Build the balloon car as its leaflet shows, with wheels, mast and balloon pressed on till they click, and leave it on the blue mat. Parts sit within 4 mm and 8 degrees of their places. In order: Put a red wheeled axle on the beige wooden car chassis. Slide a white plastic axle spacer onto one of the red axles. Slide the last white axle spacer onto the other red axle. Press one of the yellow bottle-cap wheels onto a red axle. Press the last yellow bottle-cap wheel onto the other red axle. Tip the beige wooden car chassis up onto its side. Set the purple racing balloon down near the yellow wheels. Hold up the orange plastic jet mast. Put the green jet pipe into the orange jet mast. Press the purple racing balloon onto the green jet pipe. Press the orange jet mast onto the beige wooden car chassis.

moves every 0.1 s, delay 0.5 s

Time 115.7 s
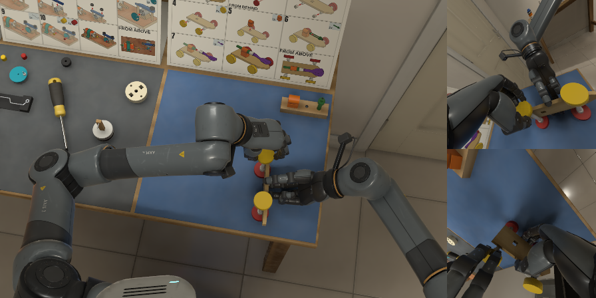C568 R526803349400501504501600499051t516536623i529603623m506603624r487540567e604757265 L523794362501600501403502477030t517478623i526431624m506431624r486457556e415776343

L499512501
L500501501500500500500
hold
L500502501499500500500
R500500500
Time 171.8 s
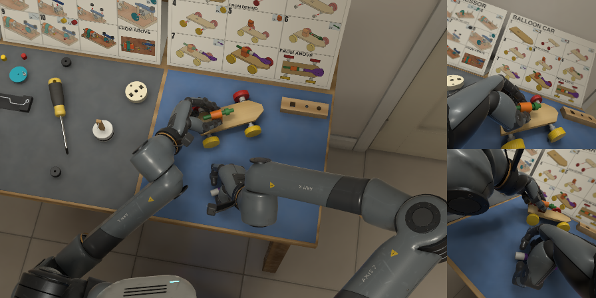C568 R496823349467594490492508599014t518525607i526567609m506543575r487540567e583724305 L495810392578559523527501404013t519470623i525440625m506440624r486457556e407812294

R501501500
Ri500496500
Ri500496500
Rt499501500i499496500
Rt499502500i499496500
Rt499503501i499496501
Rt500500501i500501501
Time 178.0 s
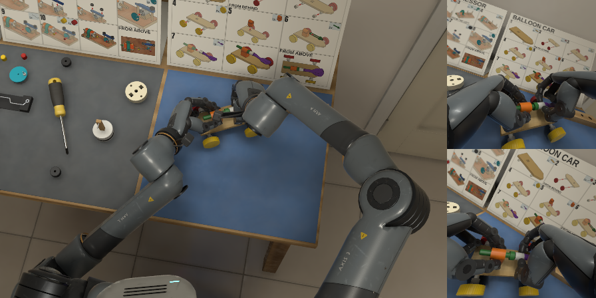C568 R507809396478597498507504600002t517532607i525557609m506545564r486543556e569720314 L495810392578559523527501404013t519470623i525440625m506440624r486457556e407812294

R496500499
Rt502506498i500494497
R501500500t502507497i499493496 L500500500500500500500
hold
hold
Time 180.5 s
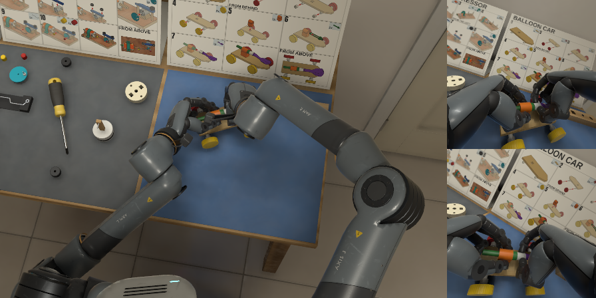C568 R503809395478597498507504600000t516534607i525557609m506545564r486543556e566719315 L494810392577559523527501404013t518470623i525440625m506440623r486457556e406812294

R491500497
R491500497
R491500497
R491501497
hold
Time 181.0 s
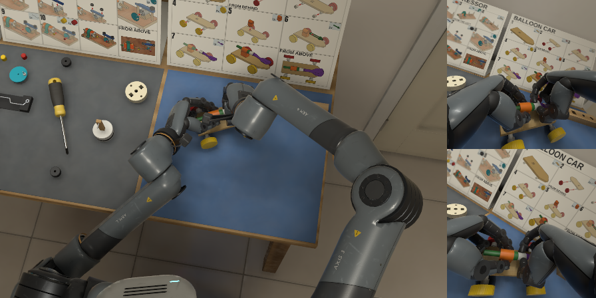C568 R502809395478598498507503600000t514535607i525557609m506545564r486543556e566718316 L493810392577559523528501404013t518470623i525440625m506440623r486457556e406812294

hold
R494500497
R496500498t511520488i499478482
R498501499
R498501499
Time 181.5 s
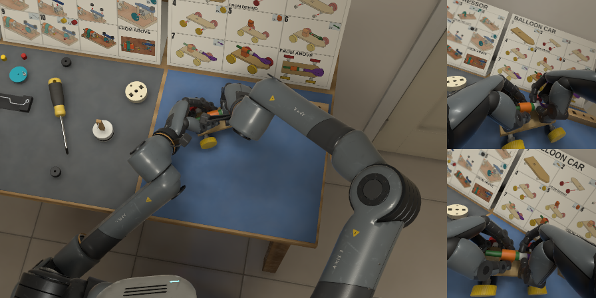C568 R501809395478598498508503600000t513536606i525557609m506545564r486543556e565718316 L493810392577559523528501404013t518470623i525440625m506440623r486457556e406812294

R498500499
hold
hold
Rt509516491i499482487 Lt504476491i499513496m500510496
Rt503506498i499493497 Lt501491498i500504499m500504499
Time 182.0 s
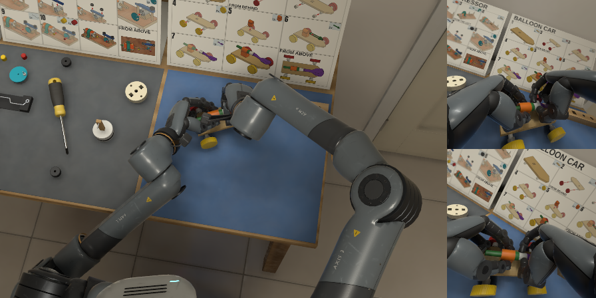C568 R502809395478597498507504600000t513536606i525557609m506545564r486543556e565718316 L493810392577559523528501404013t518470623i525440625m506440623r486457556e406812294

Rt500499500i500501500 Lt500501500i500499500m500499500
Rt500499500 Lt500501500
Rt500498500i500502500 Lt500501500i500498500m500498500
Rt500497500i500502500 Lt500502500i500498500m500498500
Rt501494500i500506500m500500502r500499502 Lt500505500i501493500m500494500r500501502
Rt503489501i501510499m500499506r500499505 Lt500510500i501487499m500488500r500501505
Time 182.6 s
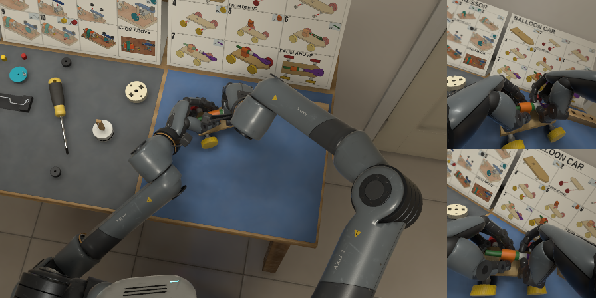C568 R502809395478597498507503600000t513536606i525557609m506545564r486543556e566718316 L494810392577559523528501404014t518470623i525440625m506440624r486457556e406812294

Rt504493501i501507499m500500506r500499505 Lt499507500i501490499m500488500r500501505
Rt503497501m500500506r500499506 Lt499503500m500491501r500501505
Rm500500506r500499505 Li500499500m500498501r500501505
Rr500499504 Lr500501504
R500499500 Lm500502500r500501503
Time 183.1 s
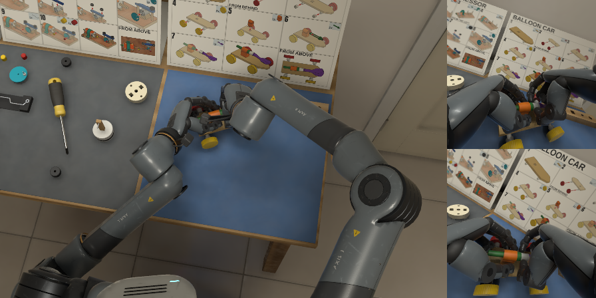C568 R501809394478597498507504600006t513530606i525562609m506544565r487542557e565718316 L495810392578559523527501404025t518475623i525434625m506435624r487458557e407812294

R500495500m500500501r500500501 Lm500502500
R501488499r500500501 Lr500500501
R504479497
R509471494
R518464488 L501496500
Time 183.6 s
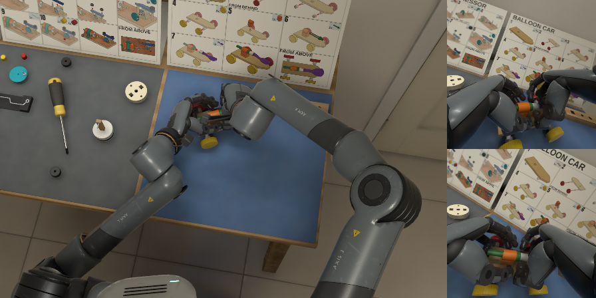C568 R501809394478597498507504600014t517525608i526567609m506544574r487540566e565718316 L494810392578559523527501404038t517480623i526426624m506425625r487459565e407812294

R526461483 L500491500
R529462481 L499482500
R528465482e525486468 L497475502
R523471485e520489472 L489471509
R518478488e515494478 L480469515
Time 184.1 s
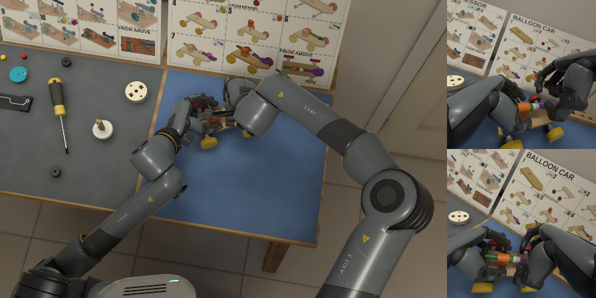C568 R504799393478597498507503600014t517525608i526567609m506544575r487540567e569714313 L494810392578559523527501404038t517480623i526426624m506426625r487460566e407812294

R512485492e511497484 L475467519
R508490495e507498490 L474467520
R504495498 L475470519
L478474516
L482479513
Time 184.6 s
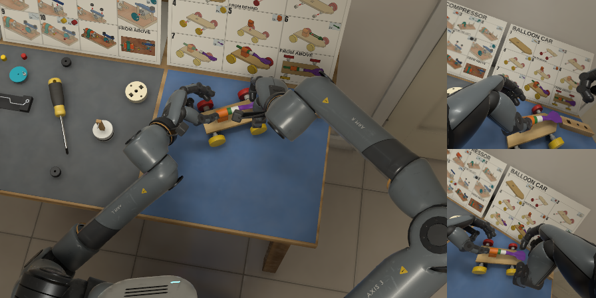C568 R518780384477597499507503600014t517525608i526567609m506544575r487540567e582706297 L491798394578559523527501404037t517480623i526426624m506427625r487460566e406811299

L486483511
L490488508
L493492505
hold
hold
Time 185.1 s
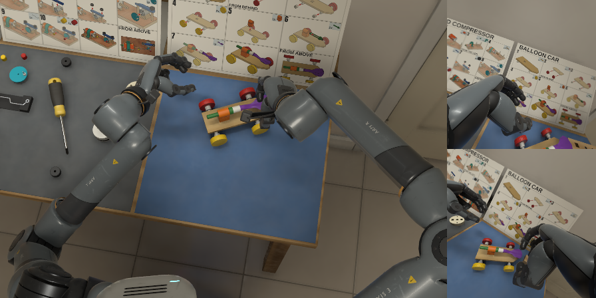C568 R521777382478597498507504600014t517525608i526567609m506544575r487540567e585705292 L478782404578559523527501404037t517480623i526426624m506427625r487460566e400804309

L500500500
hold
hold
hold
hold
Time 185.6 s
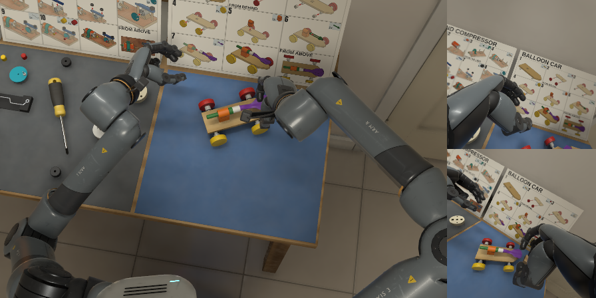C568 R521777382478597498507504600014t517525608i526567609m506544575r487540567e585705292 L474778407578559523527501404037t517480623i526426624m506427625r487460566e398801313

hold
hold
hold
hold
hold
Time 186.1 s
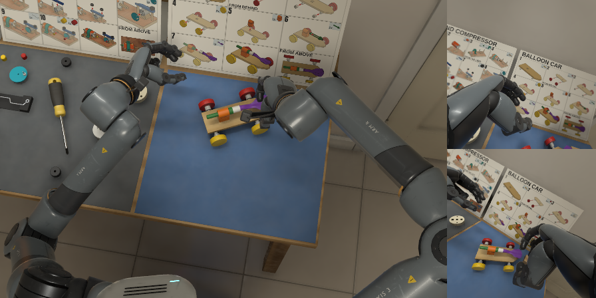C568 R521777382478597498507504600014t517525608i526567609m506544575r487540567e585705292 L474778407578559523527501404037t517480623i526426624m506427625r487460566e398801313

hold
hold
hold
hold
hold
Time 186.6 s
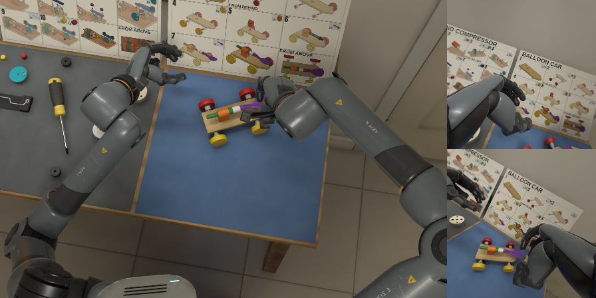C568 R521777382478597498507504600014t517525608i526567609m506544575r487540567e585705292 L474778407578559523527501404037t517480623i526426624m506427625r487460566e398801313

done
